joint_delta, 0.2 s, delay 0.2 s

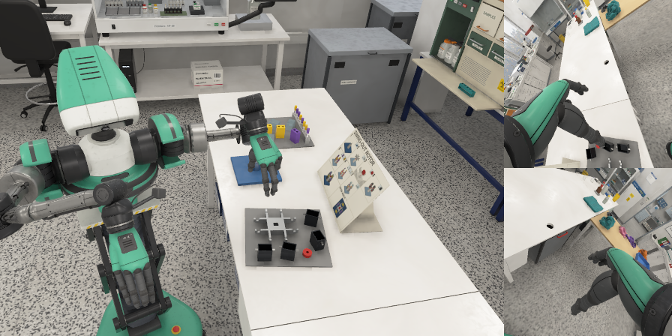R joints 107 23 -77 80 -110 91 -125, 556 -43 454, 0 0 -100, 100 0 0, 96, tips 15 -12 123, 21 106 124, 4 106 125, -13 107 122, -28 104 102. L joints 90 75 -43 108 85 -103 28, 403 356 502, 0 0 -100, -100 0 0, 96, tips 15 12 123, 23 -106 124, 6 -106 125, -10 -40 66, -21 -39 60. Torso joints 415. Base. Camera 1168 -127 1245, -68 40 -61, 48 88 5

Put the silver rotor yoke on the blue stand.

R504498502496502503498500 L423464565514457505509500t500500500i499500500m500500500r500500500l500500501 T496 B500500500
